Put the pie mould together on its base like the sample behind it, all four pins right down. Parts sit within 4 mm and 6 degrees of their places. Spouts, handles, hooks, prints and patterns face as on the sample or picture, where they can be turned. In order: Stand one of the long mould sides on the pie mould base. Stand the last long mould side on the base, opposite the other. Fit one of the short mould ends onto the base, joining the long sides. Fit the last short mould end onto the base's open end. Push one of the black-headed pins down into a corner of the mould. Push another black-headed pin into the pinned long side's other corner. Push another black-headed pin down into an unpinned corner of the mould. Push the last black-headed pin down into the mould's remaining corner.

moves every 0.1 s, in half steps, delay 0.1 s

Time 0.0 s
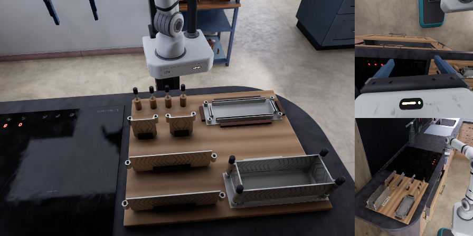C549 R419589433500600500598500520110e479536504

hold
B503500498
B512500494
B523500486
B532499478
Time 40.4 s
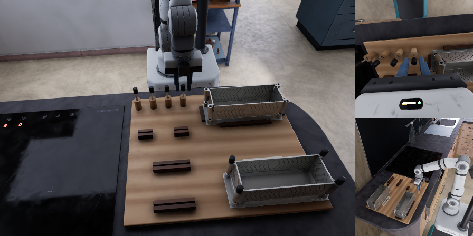C549 R503632395501600500600499507023e494535479

hold
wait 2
R500498500
R500488500
R500472500
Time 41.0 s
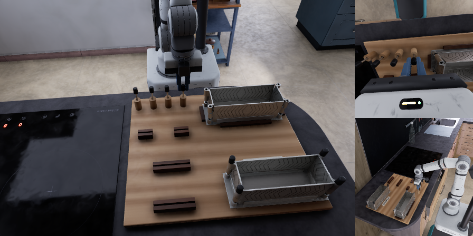C549 R503632395500600500600500507013e494535479

R500448500
R502428501
R515418501
R534420501
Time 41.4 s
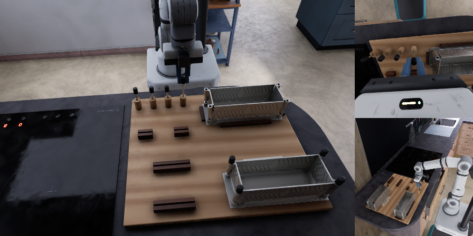C549 R503621395501600500600500507013e493535483

R566436499
R591456498
R606478499
R609494500
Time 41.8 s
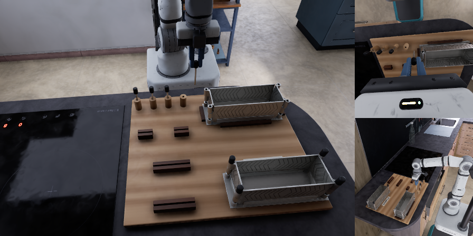C549 R515608396500600500600500507013e493535484

R611502501
R614504500
R614506500
R612504499
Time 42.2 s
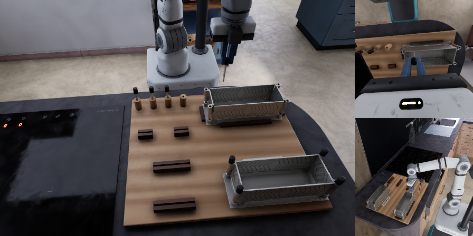C549 R539607396500600500600500507013e496535477

R611504501
R613504502
R614504500
R608504498
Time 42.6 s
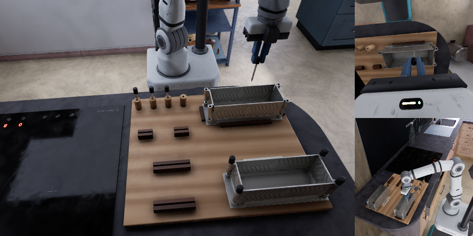C549 R562607397500600500600500507013e505536468

R587504499
R563504502
R534502501
R513502500
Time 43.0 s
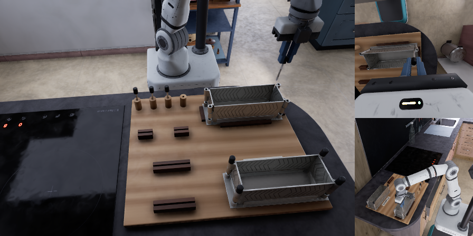C549 R581608397500600500600500507013e515539461

hold
hold
hold
R501506498
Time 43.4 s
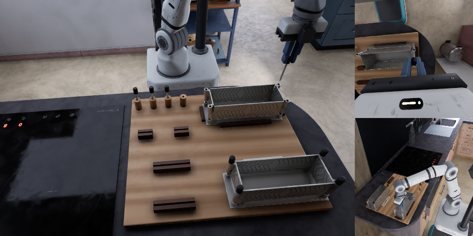C549 R583608397501600500600499507013e516540461

R501512498498500499500
R501516498
R498520499
R496526501
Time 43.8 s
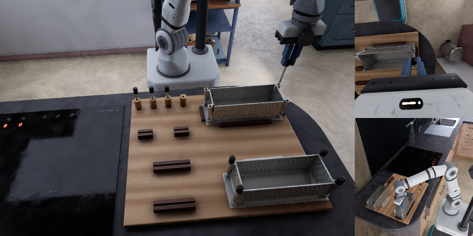C549 R583611397501600499600499507013e516540461

R495532503
R496534501
R496536501
R498536499
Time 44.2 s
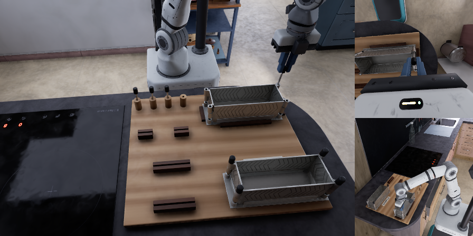C549 R582618397501600499600499507013e516540460

R500536500
R500532500
R500530500
R500524500
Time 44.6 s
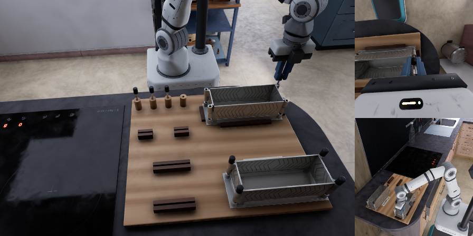C549 R582625397501600499600499507013e517540459

R499520502
R499514502
R500508500
R500504500
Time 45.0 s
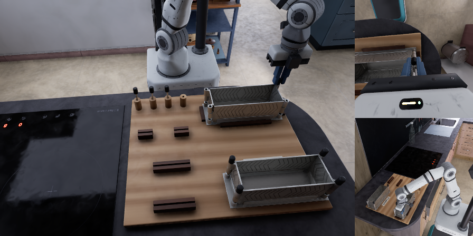C549 R582629397501600499600499507013e518541459

hold
hold
R500500500500500500516
hold
hold
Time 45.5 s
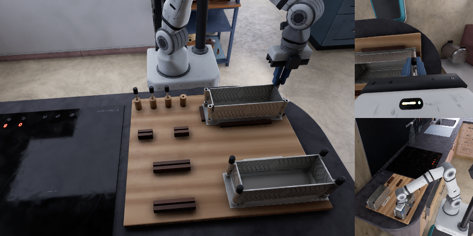C549 R582629397501600499600499507013e518541458

hold
R500496500
R500484500
R498472499
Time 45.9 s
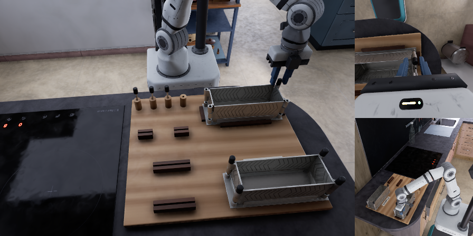C549 R582629397501600499600499507029e518541458

R494462500
R481460500
R451474501
R418492498
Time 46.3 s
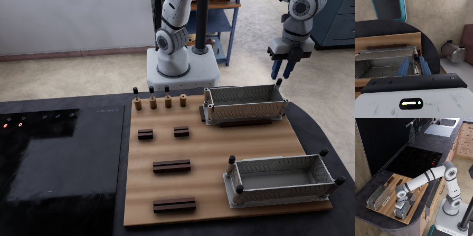C549 R580622397501600499600499507029e516540460

R397502500
R388502501
R386502500
R384502500
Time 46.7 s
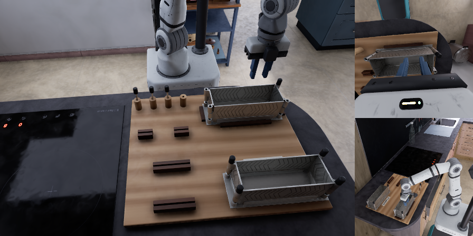C549 R560621396501600499600499507029e505536467

R384504500
R385504498
R385502498501500503500
R385502498
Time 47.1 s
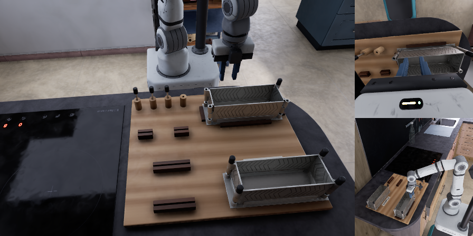C549 R536622396502600499600499507029e497535476

R384504500
R382504499
R383502497
R387502497
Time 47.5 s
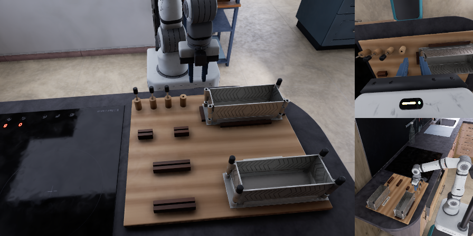C549 R511623395501600500600499507029e494535482

R406502498
R429502500
R460502499
R486502498502500501500
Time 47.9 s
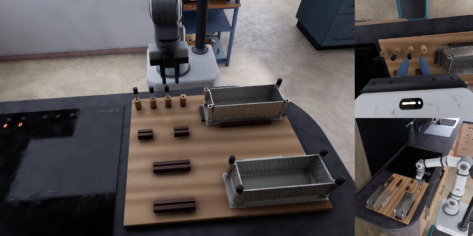C549 R491623395501600499600499507029e494535483

hold
hold
hold
R497516501
